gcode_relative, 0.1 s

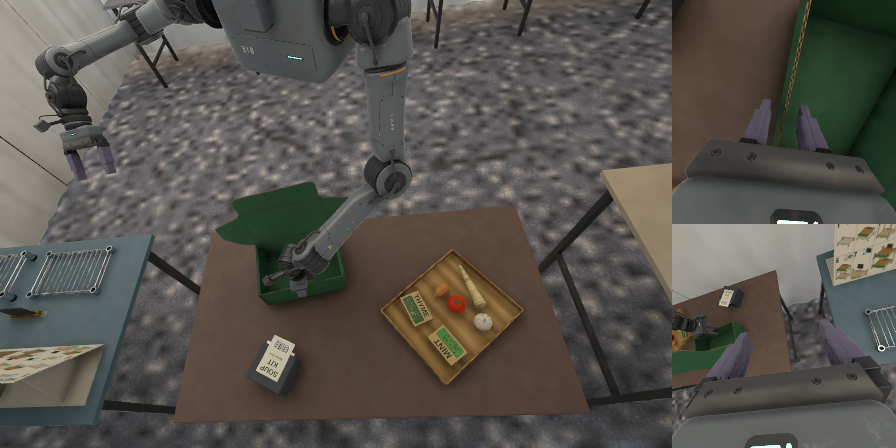R 455 -454 489, 58 39 -71, 45 -89 -13, 94. L 420 104 88, 7 -9 -99, -79 -61 0, 37. Base. Camera 656 518 1107, -41 -34 -84, -44 89 -14

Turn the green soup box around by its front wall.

T2 G91 G1 X0.5 Y0.0 Z-0.8 A0.0 B0.0 C0.0 S30.3
